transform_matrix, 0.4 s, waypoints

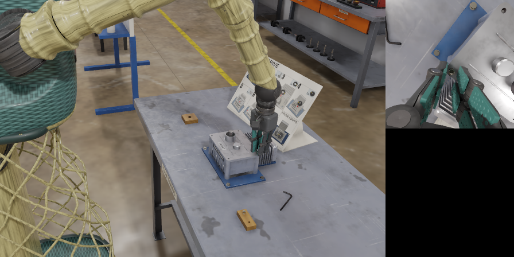R 803 -239 978, 0 0 -100, -45 89 0, 19. Base. Camera 260 -1306 1757, 22 83 -52, 97 -25 3
matrix: -0.892 -0.452 -0.001 0.803 -0.452 0.892 -0.004 -0.239 0.002 -0.003 -1.000 0.978; gripper: 0.019
base: 0.000 0.000 0.000

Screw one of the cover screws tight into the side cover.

matrix: -0.172 -0.985 0.004 0.793 -0.985 0.172 -0.005 -0.233 0.005 -0.005 -1.000 0.977
base: 0.000 0.000 0.001
